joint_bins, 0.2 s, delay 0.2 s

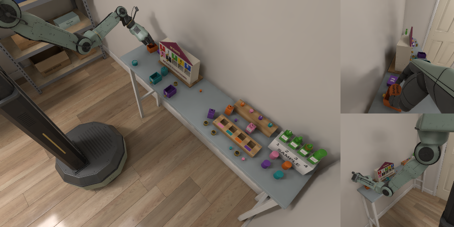R joints -12 32 66 -45 -87 120, 767 -21 80, 49 -9 -87, -17 -99 0, 20, tips 20 28 149, 20 81 150, 8 53 76, -14 51 67. Torso joints 689. Base. Camera 31 -1012 1008, 37 41 -83, 72 -69 -2

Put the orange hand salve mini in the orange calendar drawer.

128 128 122 128 133 133 10 128 128 128 128 128 128 128 128 128 128 128 128 128 128 128 128
